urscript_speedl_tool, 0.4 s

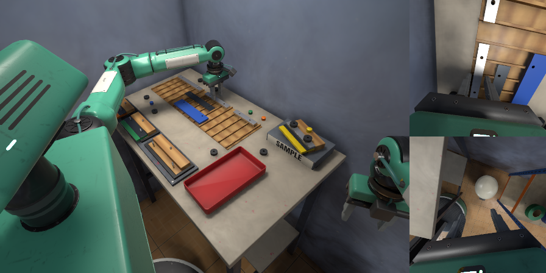R 311 532 261, 0 100 -1, 92 -1 -38, 61. L 2 614 922, 0 100 0, -79 0 -62, 31. Base. Camera 652, -6 68 73, 100 9 0

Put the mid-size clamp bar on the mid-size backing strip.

speedl(in_tool([0.000, 0.000, 0.000, 0.00, 0.00, 0.00]), a=5) # right
rq_move(115) # right
speedl(in_tool([0.000, 0.002, 0.031, -0.01, 0.00, 0.00]), a=5) # left
rq_move(195) # left
set_base([0.000, 0.000, 0.000])
